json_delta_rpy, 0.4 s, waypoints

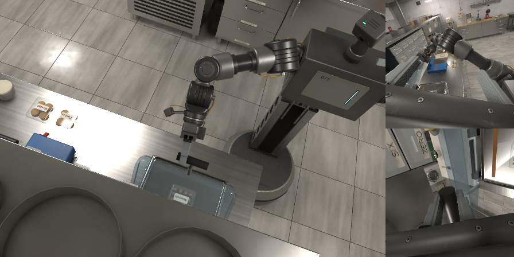R 689 -478 525, 81 9 -58, -58 0 -81, 26. L 313 -2 775, 10 -99 -12, -90 -4 -43, 110. Camera 1080 -443 1453, -48 -4 -88, -31 94 13

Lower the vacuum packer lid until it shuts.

{"right": {"position": {"x": -76.6, "y": 0.0, "z": -72.0}, "rotation": {"roll": -0.9, "pitch": 4.3, "yaw": -1.2}, "grip": 0.19}, "left": {"position": {"x": -0.6, "y": 0.1, "z": 0.2}, "rotation": {"roll": 0.0, "pitch": 0.0, "yaw": 0.1}}}
